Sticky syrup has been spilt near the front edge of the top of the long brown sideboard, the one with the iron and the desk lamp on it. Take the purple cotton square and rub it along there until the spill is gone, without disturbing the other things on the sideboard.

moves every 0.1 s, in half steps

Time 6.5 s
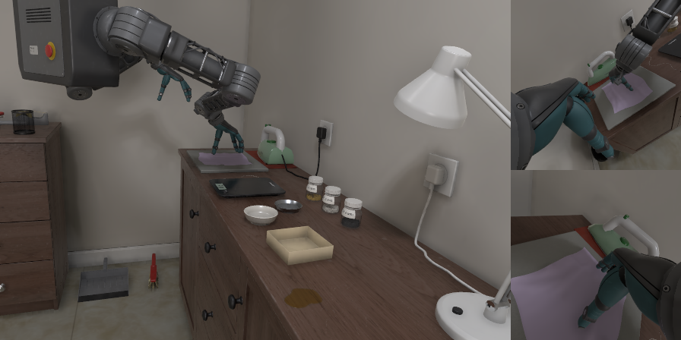C515 R475584634502600501580498560096t515488623i521606624m504606625r487607622e490511539 L418534646502600498404501473096t515512623i521394624m504394625r487393622e315528657

hold
hold
hold
R500504500
R500510500
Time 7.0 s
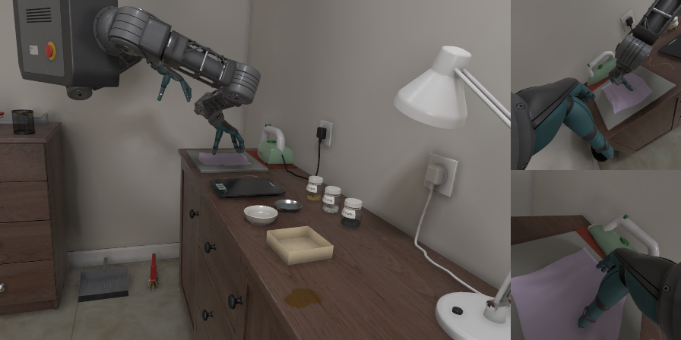C515 R475584634502600501580498560096t515488623i521606624m504606625r487607622e490511539 L418534646502600498404501473096t515512623i521394624m504394625r487393622e315528657

R500512500
R500512500
R500510500
R500510500
R500512500
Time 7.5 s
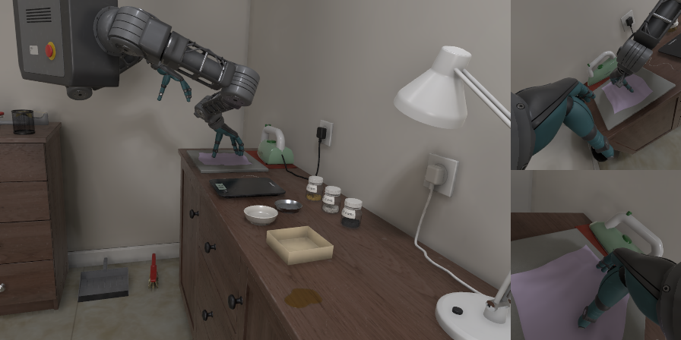C515 R475587634502600501580498560096t515488623i521606624m504606625r487607622e490512539 L418534646502600498404501473096t515512623i521394624m504394625r487393622e315528657

R500512500
R500512500
R500512500
R500512500
R500512500
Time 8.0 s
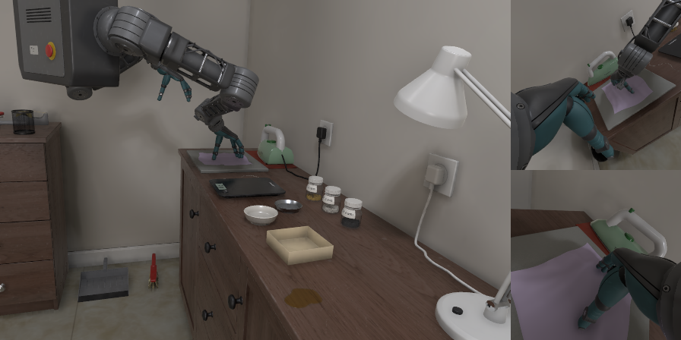C515 R475590635502600501580498560096t515487623i521606624m504606625r487607622e489513539 L418534646502600498404501473096t515512623i521394624m504394625r487393622e315528657

R498500499
hold
hold
R500500500
hold
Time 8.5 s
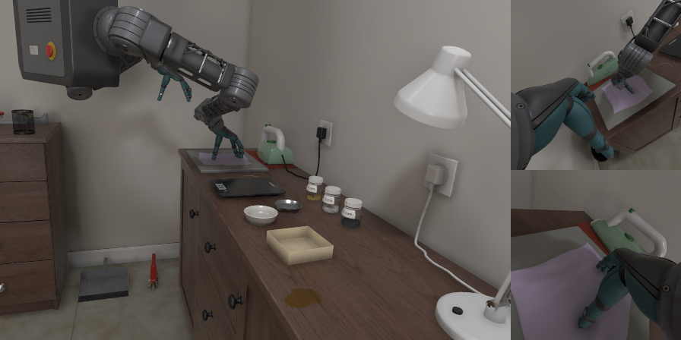C515 R475590634502600501580498560096t515487623i521606624m504606625r487607622e489513539 L418535646502600498404501473096t515512623i521394624m504394625r487393622e315528657

hold
Rt500505501i500495501m500495500r500495500
hold
R500502500t500505501i500493500m500495500r500495500
Rt500508501i500495500m500495500r500495500
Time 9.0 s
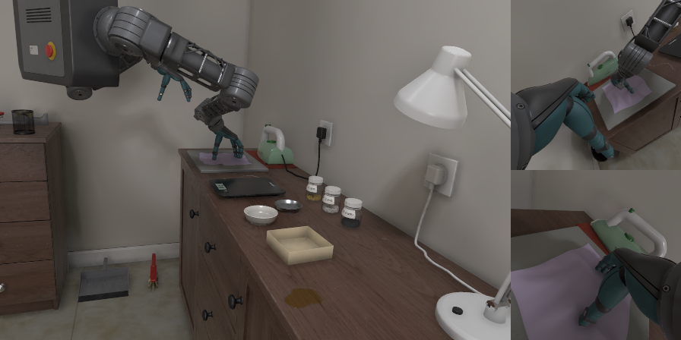C515 R475590634502600501580498560094t515491623i521598625m504602625r488601622e489513539 L418534646502600498404501473096t515512623i521394624m504394625r487393622e315528657

Rt500508501i500495500m500494500r500495500
Rt500508501i500494500m500494500r500495500
Rt500507500i500494500m500494500r500495500
Rt500507500i500494500m500494500r500495500
Rt501507500i500494500m500494500r500495500
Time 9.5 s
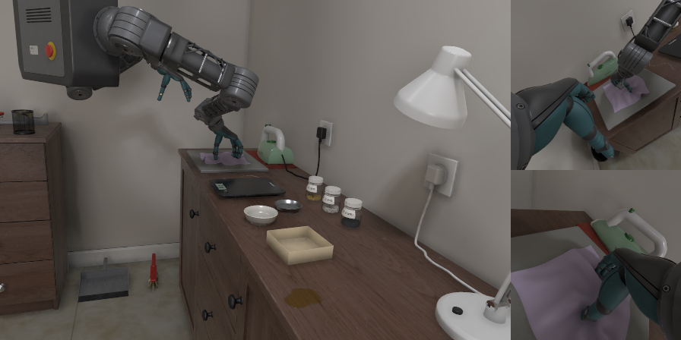C515 R475590634501600501580499560077t514499624i521589625m504593625r488592622e489513539 L418534646502600498404501473096t515512623i521394624m504394625r487393622e315528657

Rt501508500i500494500m500494500r500495500
Rt501508500i500494500m500495500r500495500
Rt500508500i500494500m500495500r500495500
Rt500508500i500495500m500495500r500495500
Rt500508500i500495500m500495500r500495500
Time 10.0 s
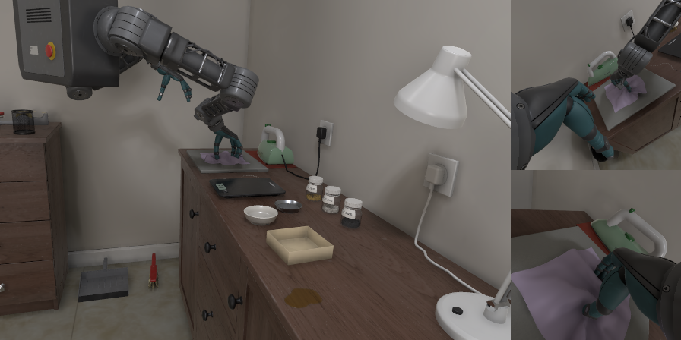C515 R475590634501600501580499560064t515505624i521581625m504586625r488585622e489513539 L418535646502600498404501473096t515512623i521394624m504394625r487393622e315528657

Rt500507501i500495500m500495500r500495500
Rt500508501i500495500m500495500r500495500
Ri500495500m500495500r500495500
Rt501506500i500495500m500496500r500495500
Ri500495500m500496500r500495500
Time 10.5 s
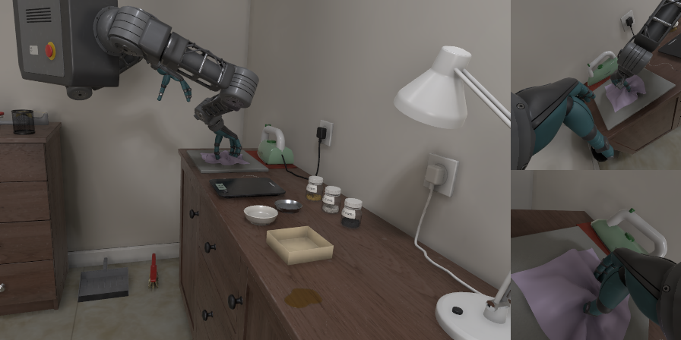C515 R475589634501600500580499560053t514508624i521573625m504579625r488577622e489513539 L418535646502600498404501473096t515512623i521394624m504394625r487393622e315528657

Ri500495500m500496500r500495500
Rt501506500i500495500m500496500r500495500
Rt501507500i500495500m500496500r500495500
Ri500495500m500496500r500495500
Rt500507500i500495500m500496500r500495500
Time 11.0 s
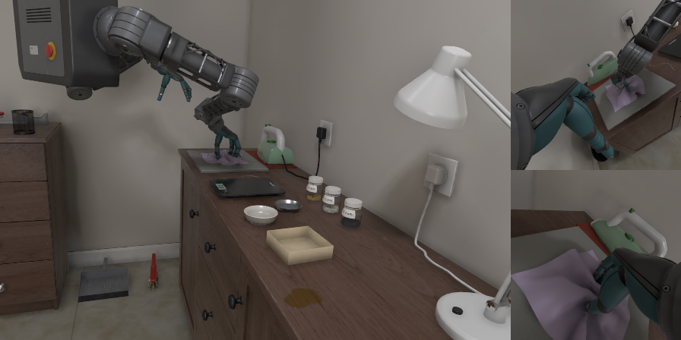C515 R475589634501600501580499560042t515511624i521565625m504572625r488568622e489513539 L418534646502600498404501473096t515512623i521394624m504394625r487393622e315528657

Rt500507500i500495500m500496500r500495500
Rt500502500i500495500m500496500r500495500
Ri500494500m500496500r500495500
R501504498500500500500i500494500m500496500r500495500
Ri500494499m500496500r500495500
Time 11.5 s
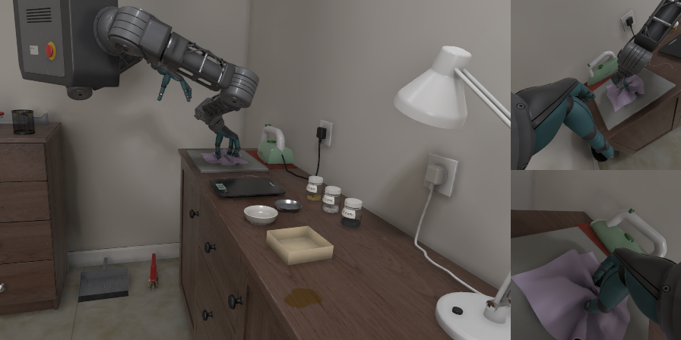C515 R475589635501600501580499560034t515513624i521558626m504565625r488560622e489513539 L419534646502600498404501473096t515512623i521394624m504394625r487393622e315528657

Ri500493499m500496500r500495500
Ri500494499m500496500r500495500
Ri500495500m500496500r500495500
Ri500496500m500496500r500495500
Ri500495499m500496500r500495500
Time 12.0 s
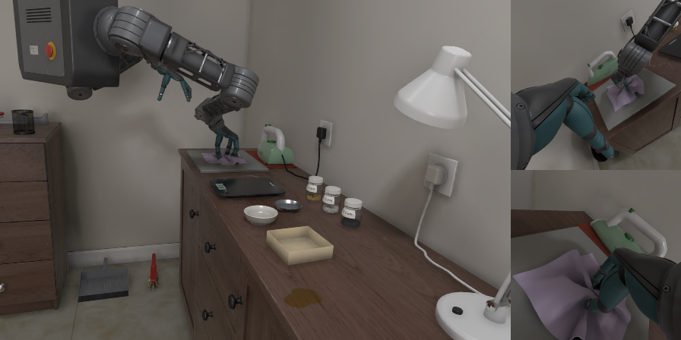C515 R475589634501600501580499560027t515514624i521551626m504560625r488553622e489513539 L418534646502600498404501473096t515512623i521394624m504394625r487393622e315528657

Rm500496500r500494500
Rm500496500
Rm500496500
Rm500496500
Rm500495500
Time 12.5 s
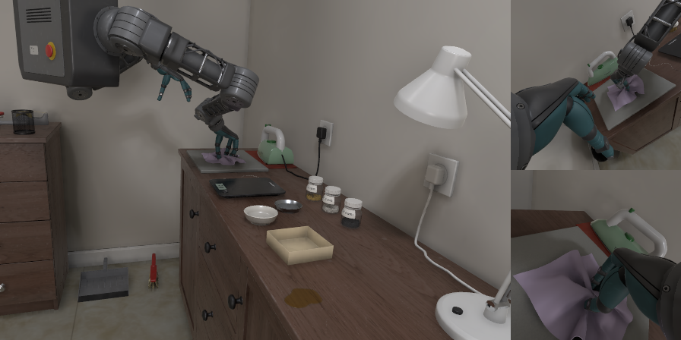C515 R475589634501600501580499560021t515514624i521547624m504553625r488548622e489513539 L418534646502600498404501473096t515512623i521394624m504394625r487393622e315528657

Rm500495500r500499500
Ri500502501m500495500
Rt500513500i500499500m500500499
R498504499t501524497i499492497m500498498
Rt503534492i498486493m500494496
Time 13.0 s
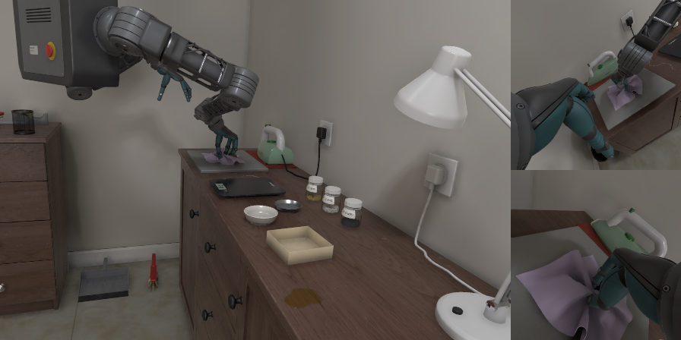C515 R475590634501600500580499560003t515528623i521543623m504548624r488547622e489513539 L418535646502600498404501473096t515512623i521394624m504394625r487393622e315528657

Rt503533490i498486493m501491497
Rm501492498
hold
Rt503525491
hold
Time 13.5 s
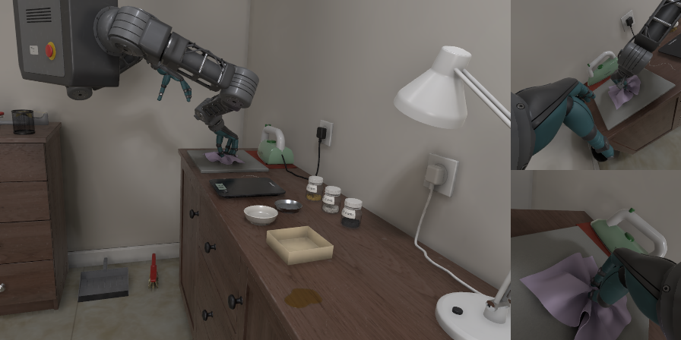C515 R475590634501600501580499560000t515532623i521545624m506545624r488547622e489513539 L418534646502600498404501473096t515512623i521394624m504394625r487393622e315528657

R500492498
R500476498502498500500t503526490
R500450500505494495500m499493496
R500428498510490489500
R504418489515484484500e524464463
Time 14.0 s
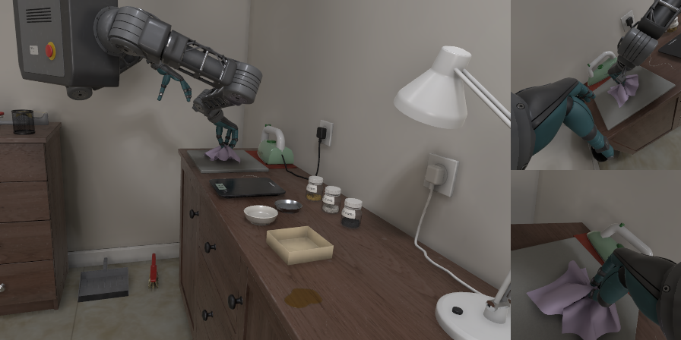C515 R475580634505600505577493563000t514533623i521545624m503544624r488547622e491510536 L418534646502600498404501473096t515512623i521394624m504394625r487393622e315528657

R511418477520480481500e526460446
R521422460522482478500
R531430441520486479500
R538444434516492482500
R540460435511502487500
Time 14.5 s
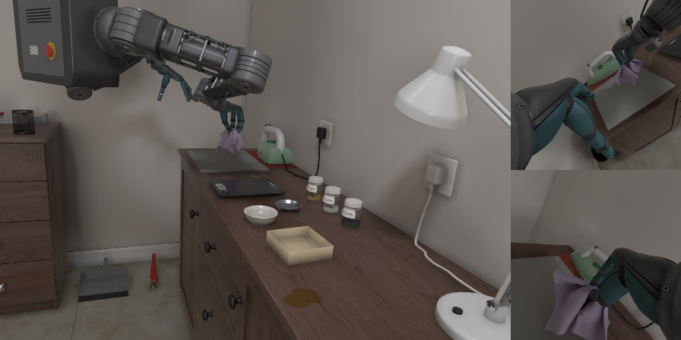C515 R483558621523594525564466569000t514533623i521545624m503544624r488547622e497501515 L418534645502600498404501473096t515512623i521394624m504394625r487393622e315528657

R528476454505506495500
R514490480501504498500
hold
hold
hold
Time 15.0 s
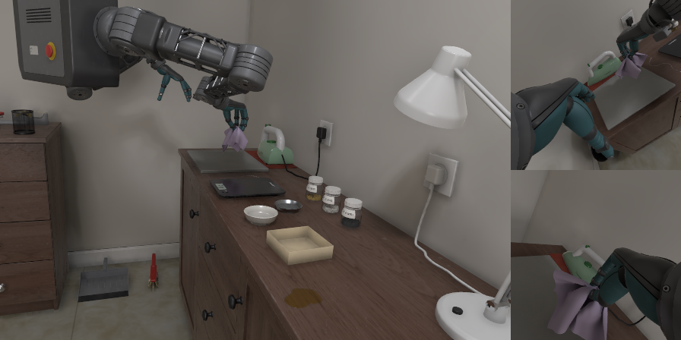C515 R486556617525593526565464567000t514533623i521545624m503544624r488547622e497499507 L418534646502600498404501473096t515512623i521394624m504394625r487393622e315528657

hold
R521500475
R543498449500504500500e498470439
R561496428500510502500e492466422
R568494420499516502500e485472417
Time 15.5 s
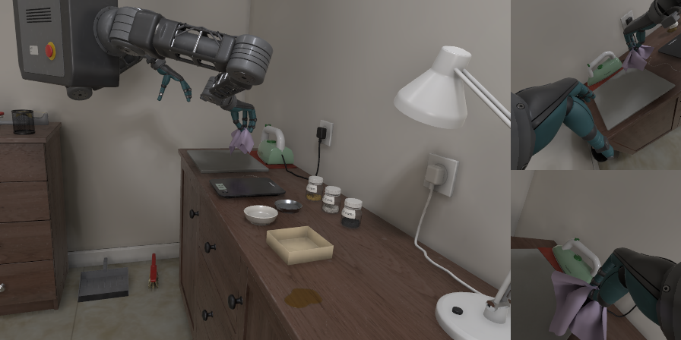C515 R496555605526594525568465564000t514533623i521545624m503544624r488547622e496494497 L419535645502600498404501473096t515512623i521394624m504394625r487393622e315528657

R569498416499524502500e481476426
R567498416498530500500e482476441
R566498415500530500500
R566498415500528500500
R563498411500524500500
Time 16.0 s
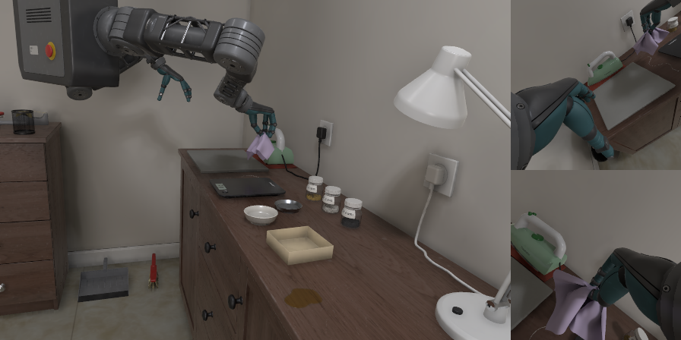C515 R514555581530594517583466545000t514533623i521545624m503544624r488547622e490488478 L418534646502600498404501473096t515512623i521394624m504394625r487393622e315528657

R559500410498522500500
R557500409500522500500
R556500407500522498500
R552500406500522498500
R549500404500522500500
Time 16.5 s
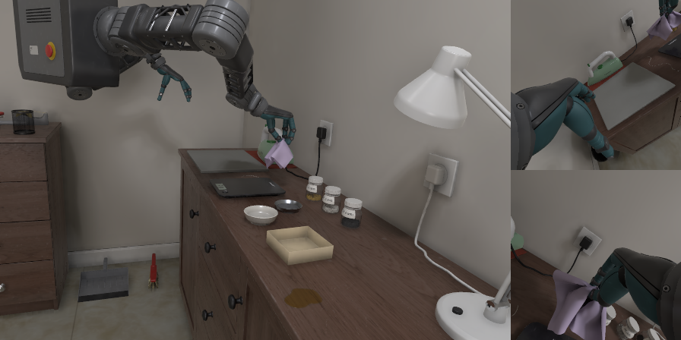C515 R529555555533594510590465527000t514533623i521545624m503544624r488547622e481480463 L418534646502600498404501473096t515512623i521394624m504394625r487393622e315528657

R546500401500522500500e458478454
R542500400500522498500
R538500401500520498500
R535502397500520500500
R533500396500520500500
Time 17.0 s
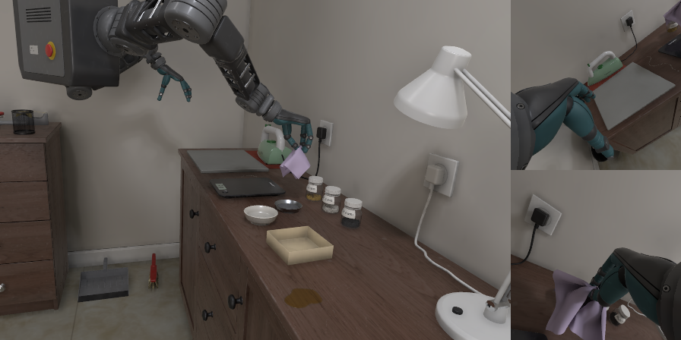C515 R539555530535593504593464510000t514533623i521545624m503544624r488547622e469473452 L418534646502600498404501473096t515512623i521394624m504394625r487393622e315528657

R529500397500520500500
R525500396500520500500
R522502394500520498500
R518502393500520498500
R516500393500518498500e460488481
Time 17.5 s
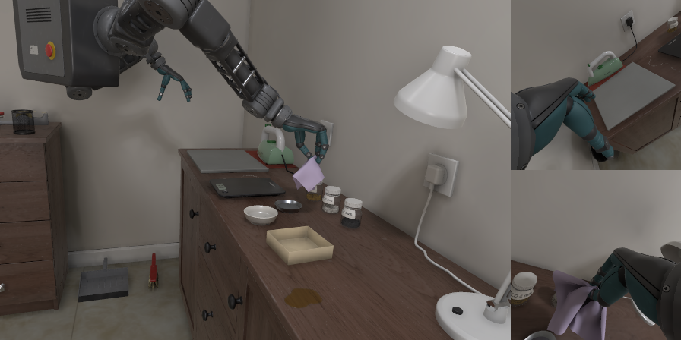C515 R546555498536593497593464491000t514533623i521545624m503544624r488547622e458467446 L418534646502600498404501473096t515512623i521394624m504394625r487393622e315528657

R512500392500518498500e456490478
R507500391500518500500
R501500391500518500500
R499500391498518499500
R495500392498518499500
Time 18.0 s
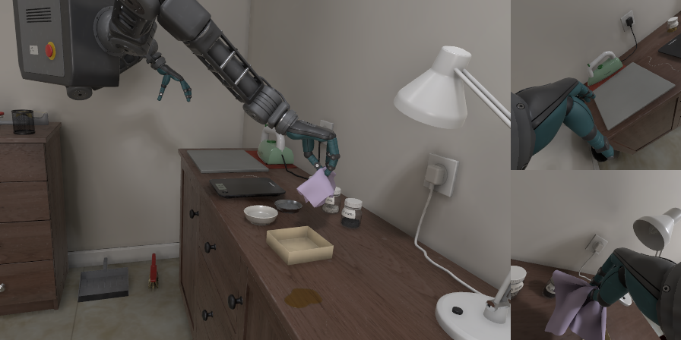C515 R547555471536593491590463478000t514533623i521545624m503544624r488547622e447464441 L418534646502600498404501473096t515512623i521394624m504394625r487393622e315528657

R493500393500516498500
R489500392500516498500
R485500393500516498500
R483500393500516500500
R479502394500516500500
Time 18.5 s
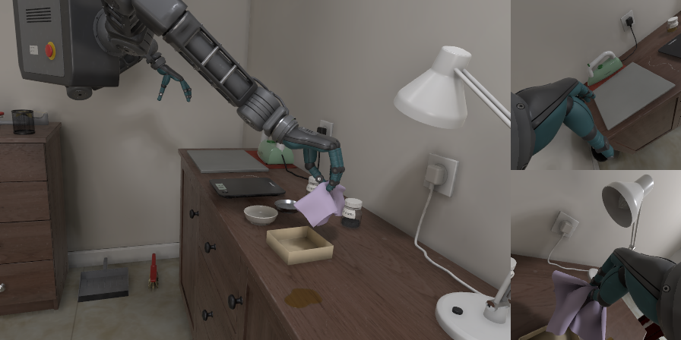C515 R543555438535592485585462463000t514533623i521546624m503544624r488547622e438463438 L418534646502600498404501473096t515512623i521394624m504394625r487393622e315528657

R477502394500516498500
R473504395498516499500
R469508396498514499500
R468512399500514498500
R466518399500510498500e473526492
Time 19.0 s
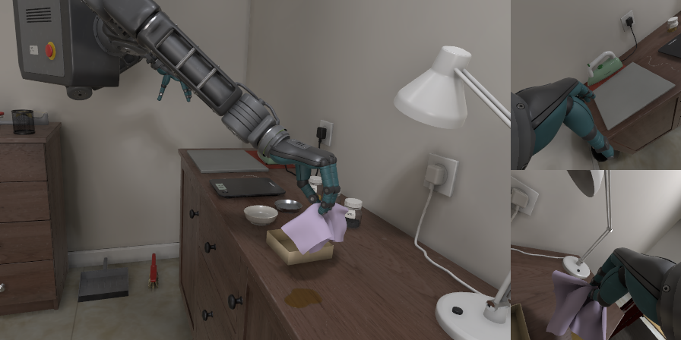C515 R535557410534592480578460452000t514533623i521546624m503544624r488547622e429466436 L418535646502600498404501473096t515512623i521394624m504394625r487393622e315528657

R464522400498508499500e473532492
R462524400500504498500e469544491
R463524404500500500500e465554492
R466522418e468552495
R475518438e479540497
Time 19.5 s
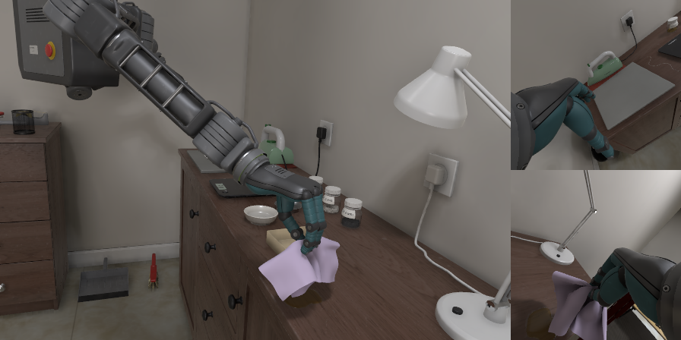C515 R525563385534592479577460451000t514533623i521546624m503544624r488547622e421478434 L418535645502600498404501473096t515512623i521394624m504394625r487393622e315528657

R486510466e494524499
Re498506499
hold
hold
hold
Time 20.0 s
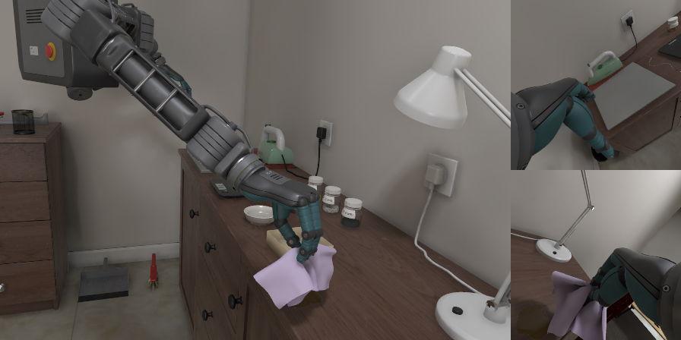C515 R524564382534592478577460451000t514533623i521546624m503544624r488547622e420481434 L418534646502600498404501473096t515512623i521394624m504394625r487393622e315529657

hold
R502500500
hold
hold
hold
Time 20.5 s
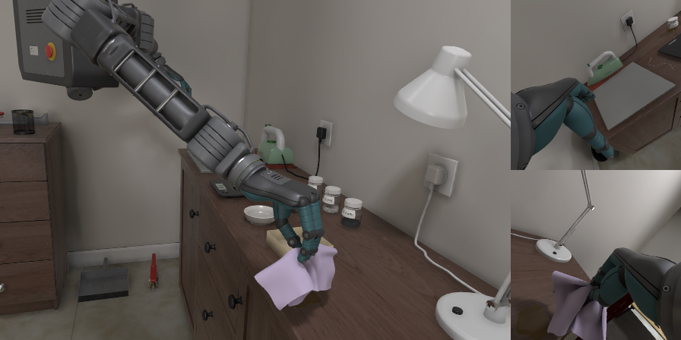C515 R524564382534592478577460451000t514533623i521546624m503544624r488547622e420481434 L418534646502600498404501473096t515512623i521394624m504394625r487393622e315529657

R504508524500498500500
R507518546
R513534556e504514501
R520548557e519524502
R529558546500500498500e528542504
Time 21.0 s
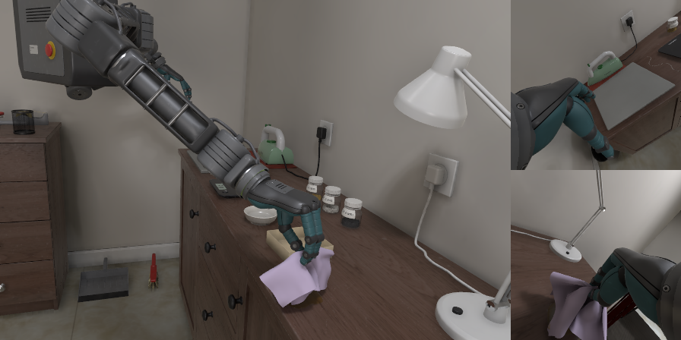C515 R527571393534591479578460452000t514533623i521546624m503544624r488547622e422484434 L418534646502600498404501473096t515512623i521394624m504394625r487393622e315528657

R532564531
R529562520
R524558513
R516550508500498500500
R512538505
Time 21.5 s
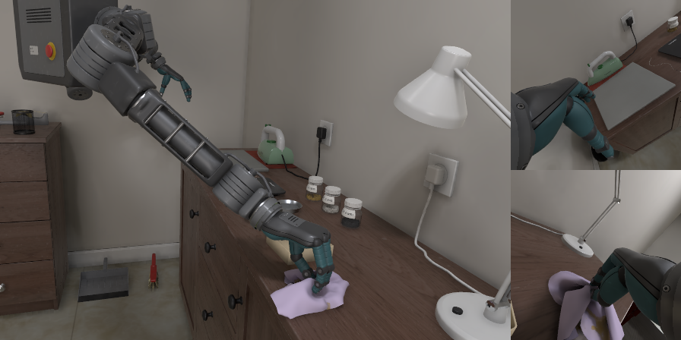C515 R534587399535591479578459452000t514533623i521546624m503544624r488547622e428500437 L418534646502600498404501473096t515512623i521394624m504394625r487393622e315528657

R506522501
hold
R500500500
hold
hold
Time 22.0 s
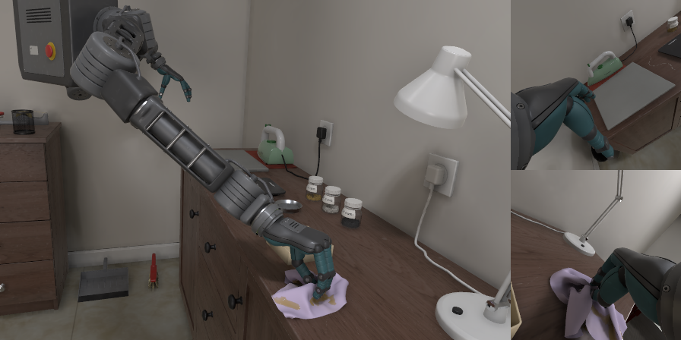C515 R535590399535591479578459453000t514533623i521546624m503544624r488547622e429503438 L418534646502600498404501473096t515512623i521394624m504394625r487393622e315528657

hold
hold
R498500499
hold
hold
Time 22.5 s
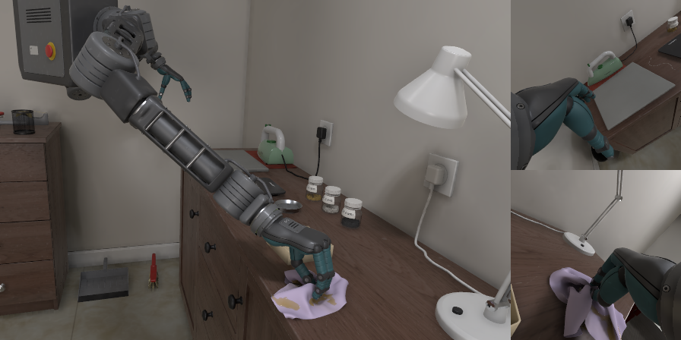C515 R535590399535591479578459452000t514533623i521546624m503544624r488547622e429503438 L418535646502600498404501473096t515512623i521394624m504394625r487393622e315528657

hold
R499500504
R496500511
R496502509
R501502498
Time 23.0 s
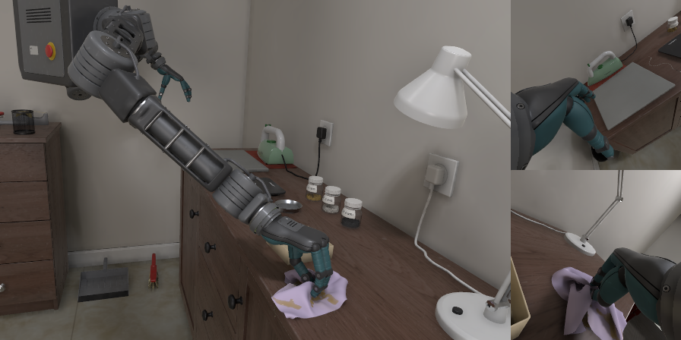C515 R534590400535591479578459453000t514533623i521546624m503544624r488547622e428502438 L418534646502600498404501473096t515512623i521394624m504394625r487393622e315528657

R505502486
R508502480
R505502486
R499502502
R493502516
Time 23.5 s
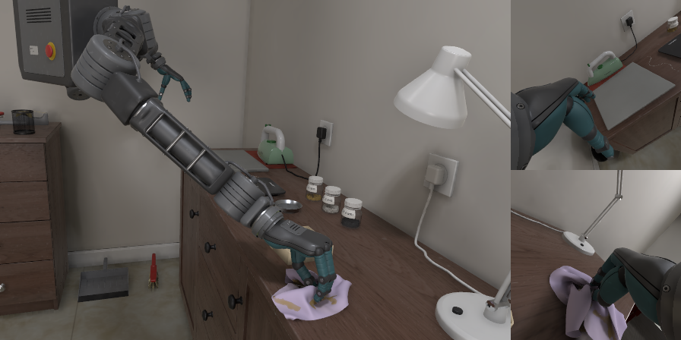C515 R535591398535591479578459452000t514533623i521546624m503544624r488547622e429504438 L418534646502600498404501473096t515512623i521394624m504394625r487393622e315528657

R491502523
R494502518
R500502498
R503502477
R506502466
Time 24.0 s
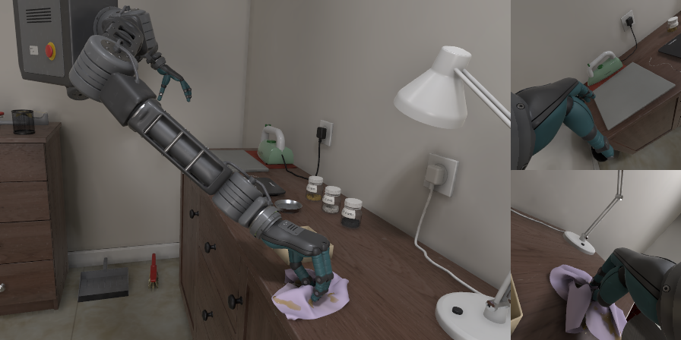C515 R535591398535591479578459452000t514533623i521546624m503544624r488547622e428504438 L418534646502600498404501473096t515512623i521394624m504394625r487393622e315528657

R502502475
R492500502
R483502525
R480502536
R483502525
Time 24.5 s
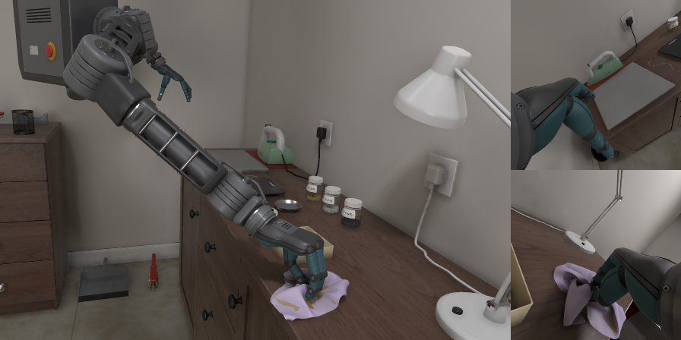C515 R532591400535591479578459452000t514534623i521546624m503544624r488547622e426504438 L418535646502600498404501473096t515512623i521394624m504394625r487393622e315528657

R495502495
R504502466
R507502453
R504502464
R492502500
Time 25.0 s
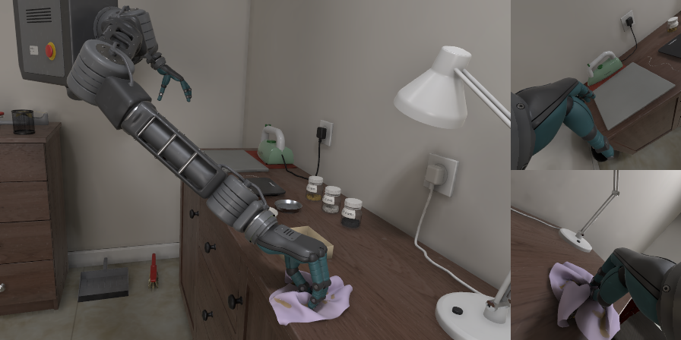C515 R532591394535591479578459452000t514534623i521546624m503544624r488547622e426506438 L419535645502600498404501473096t515512623i521394624m504394625r487393622e315528657

R481502533
R477502551
R484502539
R501502498
R517502459
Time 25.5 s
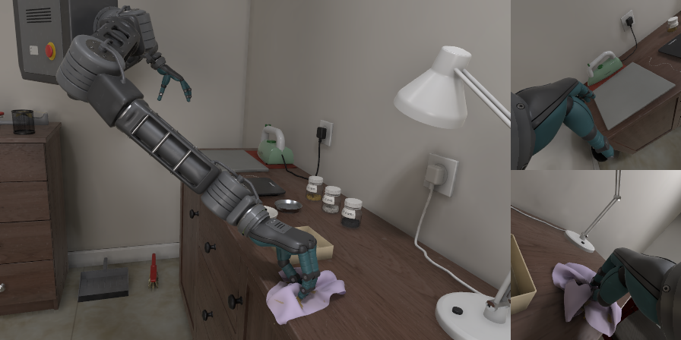C515 R529591400535591479578459452000t514534623i521546624m503544624r488547622e422505438 L418534646502600498404501473096t515512623i521394624m504394625r487393622e315528657

R525502441
R519500459
R504500507
R491502549
R485502567
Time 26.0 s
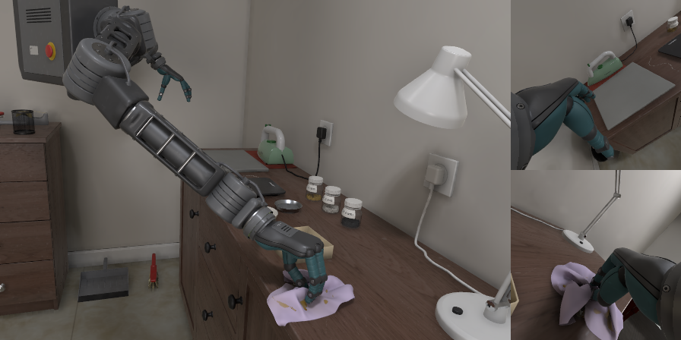C515 R531591399535591479578459452000t514534623i521546624m503544624r488547622e425506438 L418534646502600498404501473096t515512623i521394624m504394625r487393622e315528657

R493502549
R512502497
R526502453
R532502435
R524500453
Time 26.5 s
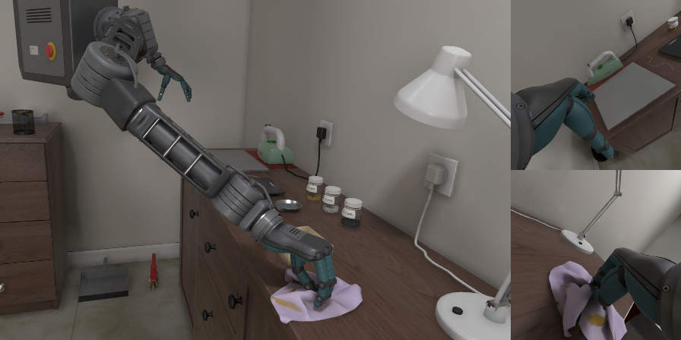C515 R536591394535591479578459452000t514534623i521546624m503544624r488547622e428507439 L419535646502600498404501473096t515512623i521394624m504394625r487393622e315528657

R506500507
R490502552
R484502570
R491502549
R512502497
